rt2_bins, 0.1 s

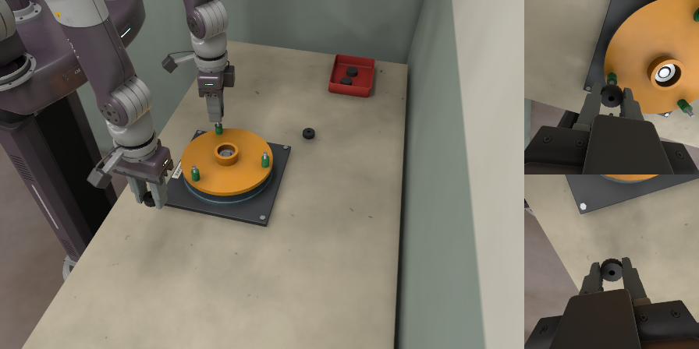R 373 -236 121, -1 -1 -100, 100 3 -1, 31. L 378 42 123, 0 0 -100, 30 -95 0, 30. Base. Camera 757 -650 737, -25 64 -73, 93 36 0

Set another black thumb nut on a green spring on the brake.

0 132 146 132 128 128 143 255 128 128 128 128 128 128 201 128 128 128
